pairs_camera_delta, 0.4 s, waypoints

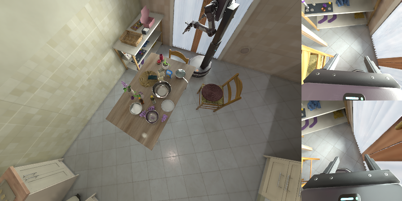R 947 -1537 1880, -24 -2 97, 68 -72 15, 80. L 619 -1249 1830, -24 -3 97, 68 -72 15, 80. Base. Camera 1544, -16 -34 -92

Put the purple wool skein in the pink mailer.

R: position x=+0 y=+0 z=+0 rotation rx=+0.3 ry=+0.0 rz=-0.5 | L: position x=+0 y=+0 z=+0 | base forward=+111 left=+33 turn_left=+0.7
